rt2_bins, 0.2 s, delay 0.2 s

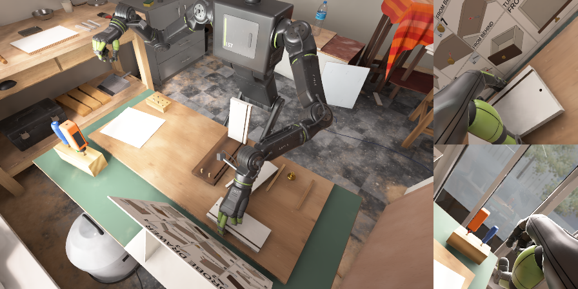R 500 -358 1108, 48 11 -87, 84 22 49, 9, tips 18 30 106, 18 64 107, 7 43 74, -10 40 66, -21 39 60. L 629 345 851, 1 18 -98, -100 1 -1, 96, tips 15 9 124, 24 -103 125, 6 -103 125, -9 -40 66, -22 -39 60. Base. Camera 942 501 1594, -54 -39 -74, -60 80 1

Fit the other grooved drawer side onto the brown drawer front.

0 128 128 128 128 128 128 231 128 128 128 128 128 128 128 128 128 128 128 128 128 128 128 128 128 128 128 128 128 74 128 124 128 128 132 128 128 131 128 128 128 128 128 128 128 128 128 128
